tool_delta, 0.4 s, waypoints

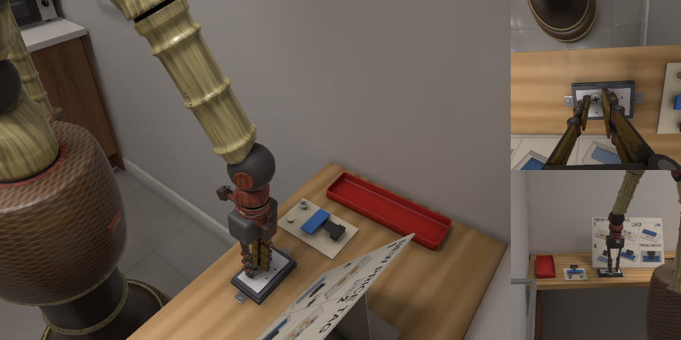R -14 688 499, 0 100 0, 66 0 75, 22. Camera 729, -1 64 77, 100 2 0

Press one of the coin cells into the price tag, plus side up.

R500501501500500500515
